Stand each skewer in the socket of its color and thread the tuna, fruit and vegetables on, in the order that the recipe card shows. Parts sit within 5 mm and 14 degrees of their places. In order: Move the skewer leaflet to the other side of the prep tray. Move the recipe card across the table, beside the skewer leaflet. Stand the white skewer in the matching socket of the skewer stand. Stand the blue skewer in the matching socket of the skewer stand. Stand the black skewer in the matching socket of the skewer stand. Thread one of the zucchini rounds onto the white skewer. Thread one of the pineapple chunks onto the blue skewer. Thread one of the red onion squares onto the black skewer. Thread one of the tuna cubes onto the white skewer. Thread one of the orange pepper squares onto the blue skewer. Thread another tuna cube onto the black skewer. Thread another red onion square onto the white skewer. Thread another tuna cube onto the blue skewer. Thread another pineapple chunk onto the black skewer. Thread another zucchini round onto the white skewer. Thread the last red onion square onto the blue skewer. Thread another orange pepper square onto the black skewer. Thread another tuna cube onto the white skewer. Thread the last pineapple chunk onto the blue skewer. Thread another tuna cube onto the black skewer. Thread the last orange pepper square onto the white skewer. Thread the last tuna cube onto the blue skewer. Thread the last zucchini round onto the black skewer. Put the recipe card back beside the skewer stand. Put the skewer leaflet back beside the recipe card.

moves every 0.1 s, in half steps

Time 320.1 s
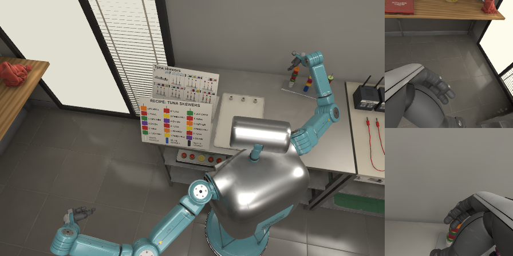C558 R625785521457588519554508584048t515515624i521577625m505578625e654784435 L376776320541567561590458486036t515479625i521428626m504428625e442767277

R392500475495468507500t500502500i500499500m500498500
R392500475495472507500t500507499i500497499m500497499
R392500477493476507500t500501500i500498500m500499500
R392500477493480507500t500504500i500496500m500498500
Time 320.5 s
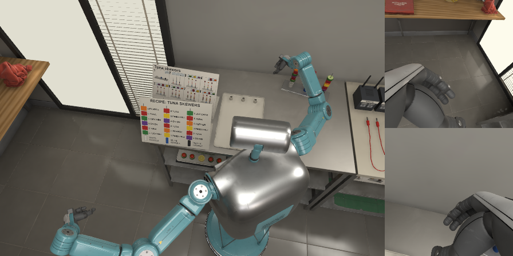C558 R605785516452587508538513591041t515520624i521575625m505576625e647787440 L376776320541567561590458486036t515479625i521428626m504428625e442767277

R392500477493484507500t500498500i500501500m500501500
R394500475493488507500i500502500
R394500475493488505500
R392500475495488505500
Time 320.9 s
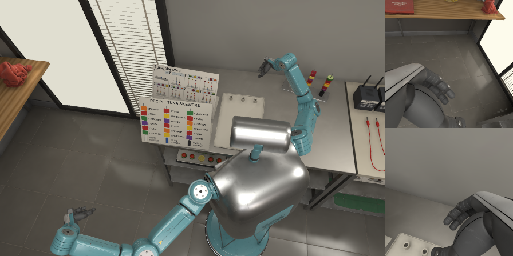C558 R579785509447585497527520594043t515518624i521576625m505576625e636789447 L376776320541567561590458486036t515479625i521428626m504428625e442767277

R392500475495488505500
R392500475493490507500
R392500475493490507500e439498523
R392502475493488505500e449486521
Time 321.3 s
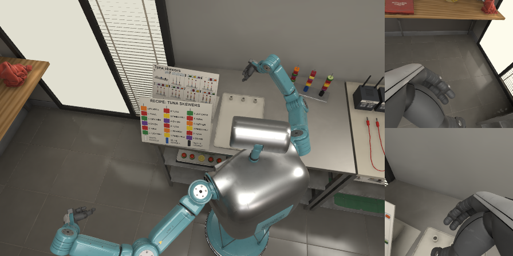C558 R556785504444582490519525595044t515518624i521576625m505577625e622790452 L376776320541567561590458486036t515479625i521428626m504428625e442767277

R394502475495488505500e444486518
R392500475495488507500e433494514
R392500475493488507500
R392500475493490505500
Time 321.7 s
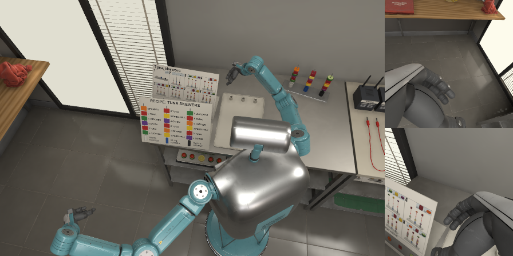C558 R533785498442579481509530595044t515518624i521576625m505577625e609788456 L376776320541567561590458486036t515479625i521428626m504428625e442767277

R392500475495490505500
R392502475495492507500
R391502473495496507500
R393502473495500507500
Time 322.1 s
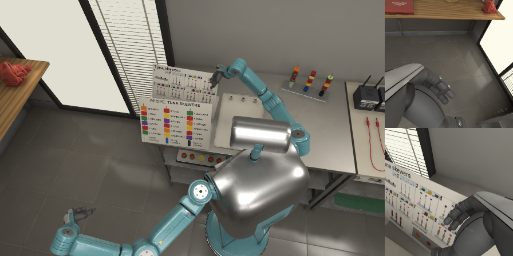C558 R510785492440576475504534594044t515518624i521576625m505577625e592786456 L376776320541567561590458486036t515479625i521428626m504428625e442767277

R393504473495504507500e427486491
R393506473495508507500e438474493
R394506475495510507500e435474487
R393504473495512507500e425478477
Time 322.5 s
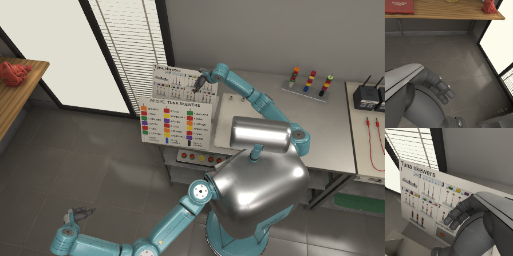C558 R490786487436573475506537593044t515518624i521576625m505577625e577782454 L376776320541567561590458486036t515479625i521428626m504428625e442767277

R393506471495514507500e419480468
R395506472497514507500e425468469
R400506474497512507500e436452473
R419504480497510507500e451452478
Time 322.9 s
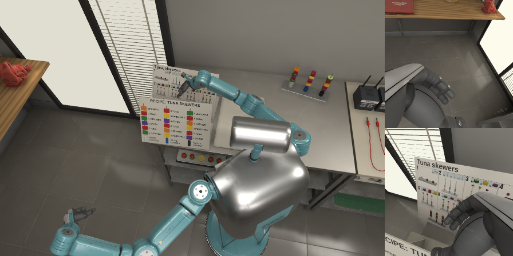C558 R468787481431569478513541590044t515518624i521576625m505577625e561775447 L376776320541567561590458486036t515479625i521428626m504428625e442767277

R445502488497508505500e469460483
R471502495498506502500e484478489
R489500498
hold
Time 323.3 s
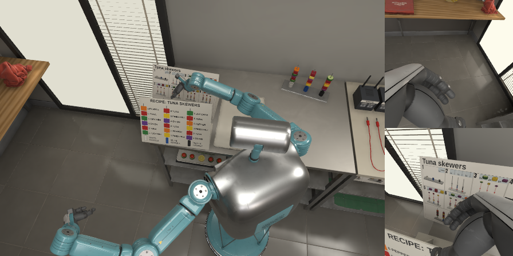C558 R460788480429568480515542589044t515518624i521576625m505577625e556769445 L376776320541567561590458486036t515479625i521428626m504428625e442767277

hold
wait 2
R506498497
R511498494500502502500e517502513
R511500494e519500515
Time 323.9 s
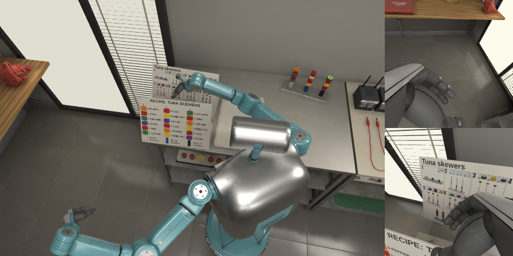C558 R461787479429567481516542589044t515518624i521576625m505577625e558770446 L376776320541567561590458486036t515479625i521428626m504428625e442767277

R509504492e514498512
R502516487e512500508
R498532480e511508506
R496542476e509518503
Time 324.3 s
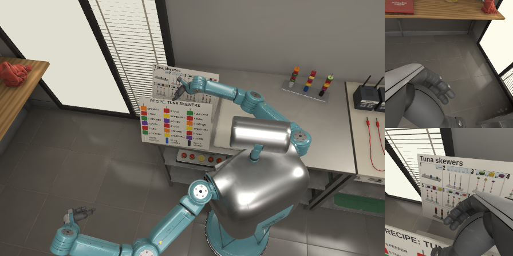C558 R462791477428567481516542589044t515518624i521576625m505577625e561770448 L376776320541567561590458486036t515479625i521428626m504428625e442767277

R496542476
R496534480
R497524486
R499514492
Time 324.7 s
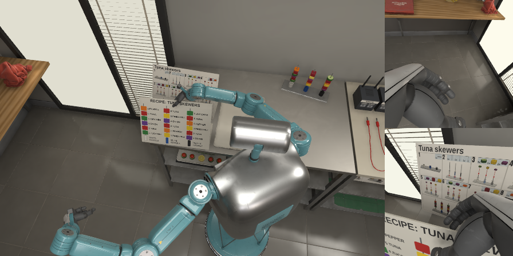C558 R461798472428567481516542589044t515518624i521576625m505577625e561774448 L376776320541567561590458486036t515479625i521428626m504428625e442767277

hold
hold
Rt500502500i500497500m500498500
Rt500505500i500495500m500496500
hold
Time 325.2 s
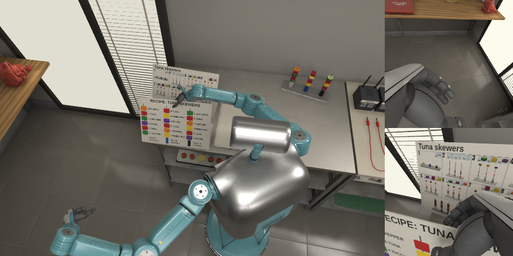C558 R461799472428567481516542589040t515519624i521574625m505575625e562775448 L376776320541567561590458486036t515479625i521428626m504428625e442767277

Ri500495500m500496500
Rt500503500i500495500m500496500
Ri500495500m500496500
Rt500503500i500495500m500496500
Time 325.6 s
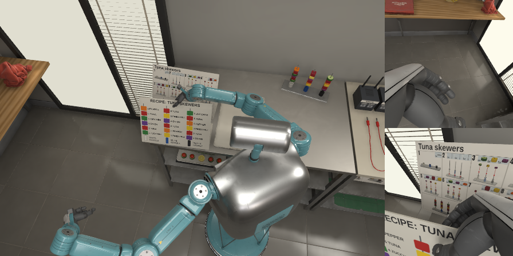C558 R461799472428567481516542589030t516524624i521567625m505570625e561775447 L376776320541567561590458486036t515479625i521428626m504428625e442767277

Rt500503500i500495500m500496500
Rt500503500i500495500m499496500
Rt499503500i500495500m499496500
Rt499503500i500495500m500496500
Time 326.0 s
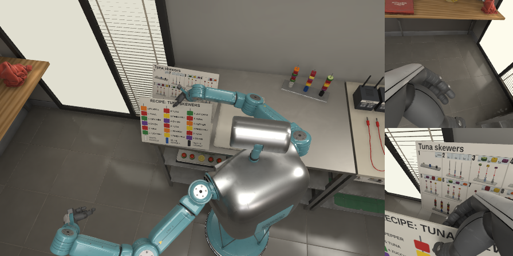C558 R461799472428567481516542589022t515527624i521561625m504565625e561775447 L376776320541567561590458486036t515479625i521428626m504428625e442767277

Rt500504500i500495500m500496500
Rt500504500i500495500m500496500
Rt500504500i500495500m500496500
Rt500504500i500495500m500496500
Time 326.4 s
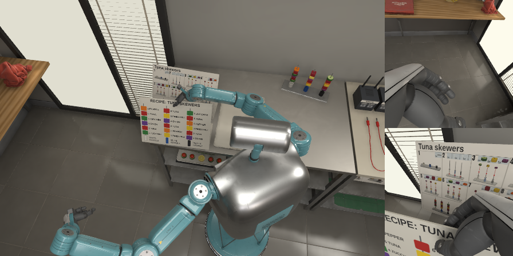C558 R461799472428567481516542589012t515531624i521555626m504560625e561775447 L376776320541567561590458486036t515479625i521428626m504428625e442767277

Rt500504500i500495499m500496500
Rt500504500i500499499m500496500
Rt500504500m500496500
Rt500504500i500501500m500495500
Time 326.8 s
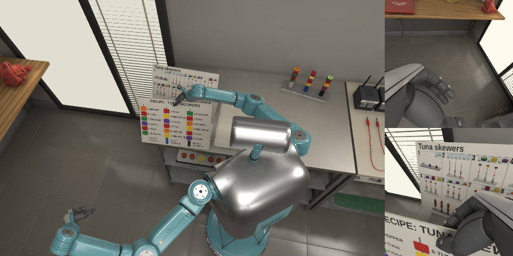C558 R461799472428567481516542589003t515536624i521553625m504555625e561775447 L376776320541567561590458486036t515479625i521428626m504428625e442767277

Rt500504500m500495500
Rt500506498i500497499m500499499
Rt502519492i499487495m501495497
Rt504531484i498480490m501491494
Rt504533482i498478488m501489494
Rt504533482i498477487m500488493
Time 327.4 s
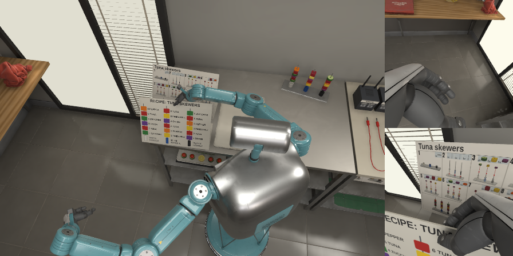C558 R461799472428567481516542589000t516540623i522552625m505552624e561775447 L376776320541567561590458486036t515479625i521428626m504428625e442767277

hold
Ri498477488
Rm504489494
hold
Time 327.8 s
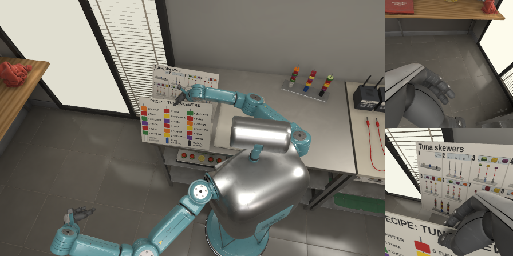C558 R461799472428567481516542589000t515540623i520552625m501552624e561775447 L376776320541567561590458486036t515479625i521428626m504428625e442767277

hold
R499496494
R496492487
R493484473e496484501
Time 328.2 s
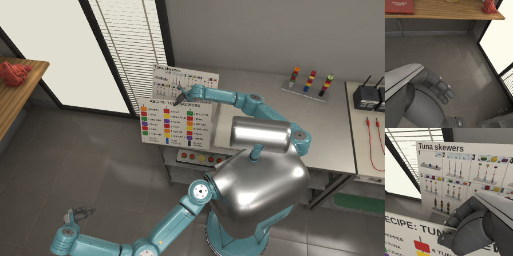C558 R461798471428567481516542589000t516540623i521552625m507552624e561775447 L376776320541567561590458486036t515479625i521428626m504428625e442767277

R491478463e496470503
R494468465e494462503
R495456474e496456503
R502438487500494500500e501454504
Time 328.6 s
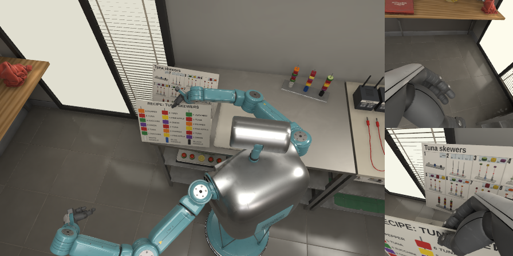C558 R459792464428567481516542589000t515540623i521551624m508552625e560768448 L376776320541567561590458486036t515479625i521428626m504428625e442767277

R509420496498488500500t506533482m497487493e505454505
R521404502498480500500e516452509
R528394507500472500500e516448509
R532390508500468500500e519446507
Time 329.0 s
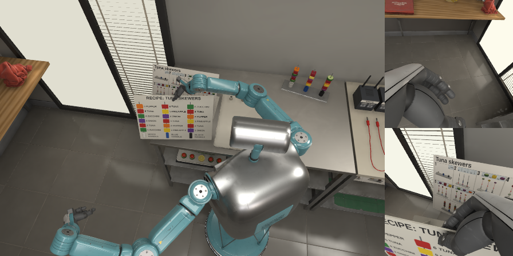C558 R463773464431567472504542591000t514540623i520551624m505553625e563758449 L376776320541567561590458486036t515479625i521428626m504428625e442767277

R536394506500468500500
R546408506500474500500
R558426508500480500500
R575448509498484500500
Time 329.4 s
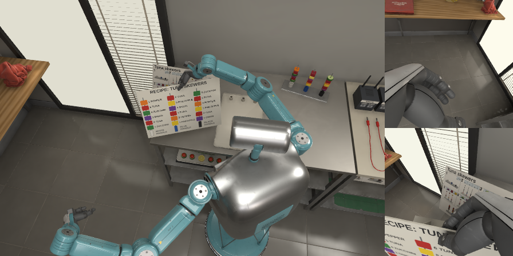C558 R472754465438568460487542590000t514540623i520551624m505553625e568749451 L376776320541567561590458486036t515479625i521428626m504428625e442767277

R589466510498490500500
R601482510
R612492510500498500500e597514531
R616498509
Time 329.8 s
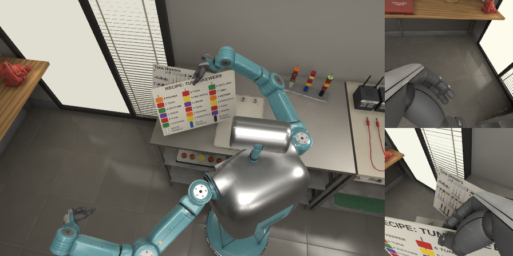C558 R490749466440567457483542589000t514540623i520551624m505553625e585751458 L376776320541567561590458486036t515479625i521428626m504428625e441767277

R616500511
R616500511t508533482i499479489
R616502509
R616500509
